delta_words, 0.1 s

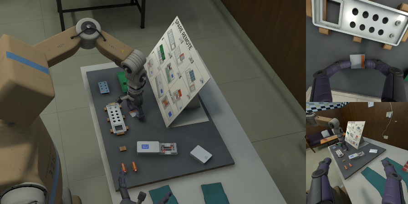R 29 945 557, 24 31 92, 93 21 -31, 126, tips 0 -74 146, 0 74 147. L -14 1191 1052, 0 100 0, -54 0 84, 28, tips 0 24 130, 0 -21 130. Base. Camera 2006, 4 73 69, 100 -5 0

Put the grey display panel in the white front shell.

R right 0 tipaway 0 L left 1 up 12 near 1 tipaway 0 close 15t500496499i500505499
